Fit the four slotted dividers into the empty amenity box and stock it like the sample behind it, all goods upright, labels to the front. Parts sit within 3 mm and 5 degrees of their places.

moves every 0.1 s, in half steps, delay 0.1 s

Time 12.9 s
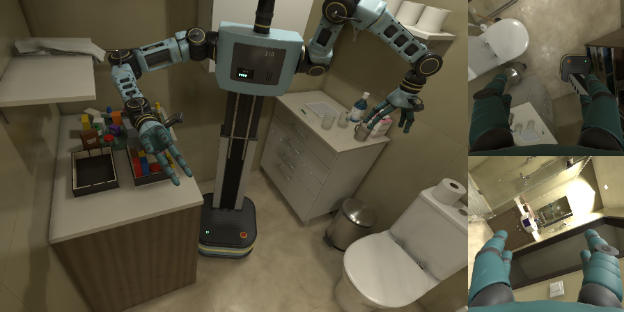C540 R478596354555501416466409477112t519434631i519566631m481566631r481434631e416592470 L651601435500600500400500500111t519566631i519434631m481434631r481566631e584519460

hold
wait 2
R501498498499504497500
R500496493499512494500
R496498488501520491500
R487504487503530488500e520548499
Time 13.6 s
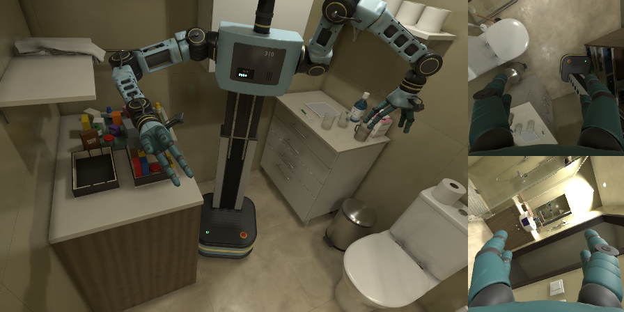C540 R478596353550500414462410479112t519434631i519566631m481566631r481434631e417594470 L651601435500600500400500500111t519566631i519434631m481434631r481566631e584519460

R473516487508538484500e526566505
R449536490518546483500e532582514
R422562501529554481500e535590526
R393596520544558481500e540596544
R367632548555562482500e546600564
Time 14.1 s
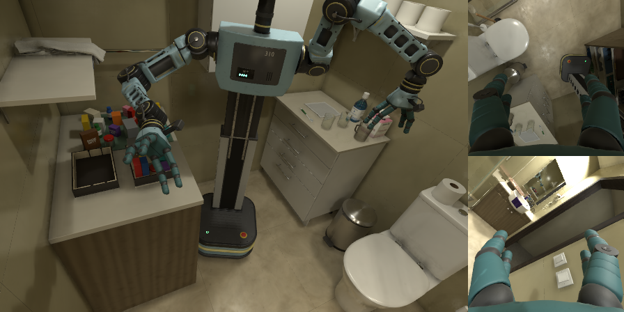C540 R468603350524507403447417481112t519434631i519566631m481566631r481434631e422606472 L651601435500600500400500500111t519566631i519434631m481434631r481566631e584519460

R346668587572562483500e550600584
R333696634583558483500e554592603
R332712683593552483500e555580619
R338712731596544482500e556564632
R355696771599538482500e558544637
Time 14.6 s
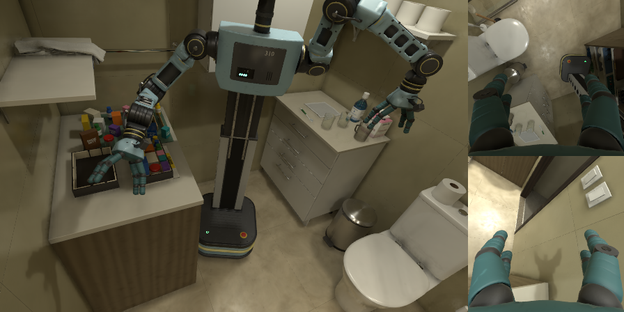C540 R430647380488564424425444465112t519434631i519566631m481566631r481434631e433628497 L651601435500600500400500500111t519566631i519434631m481434631r481566631e584519460

R376664800595532480500e553524637
R403626811589526478500e549504632
R427586800580520477500e543490620
R449550774570516477500e536478604
R466522735558512481500e528474584
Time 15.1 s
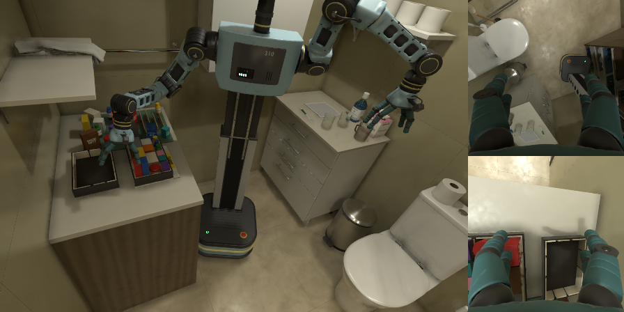C540 R409674445493597477412483455112t519434631i519566631m481566631r481434631e444629526 L651601436500600500400500500111t519566631i519434631m481434631r481566631e584519460

R479504686546510485500e522474565
R490496630533506491500e514480543
R496494574521504494500
R499496533
hold
